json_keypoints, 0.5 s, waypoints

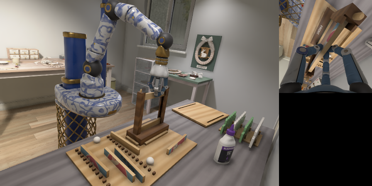R 467 111 1034, 0 -2 -100, 100 1 -1, 9, tips 0 -16 146, 7 7 144, -8 7 144. Base. Camera 908 -501 1277, -64 71 -31, 71 69 11
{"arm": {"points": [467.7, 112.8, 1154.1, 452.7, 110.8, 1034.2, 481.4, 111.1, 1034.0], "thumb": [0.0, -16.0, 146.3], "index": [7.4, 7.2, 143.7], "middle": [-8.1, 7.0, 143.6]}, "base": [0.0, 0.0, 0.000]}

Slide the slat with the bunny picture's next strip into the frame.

{"arm": {"points": [466.9, 113.7, 1061.3, 456.5, 111.9, 941.4, 476.5, 112.1, 941.3], "thumb": [0.0, -6.1, 141.7], "index": [4.0, -0.5, 140.4], "middle": [-5.6, 0.8, 141.1]}, "base": [0.1, -0.1, 0.000]}
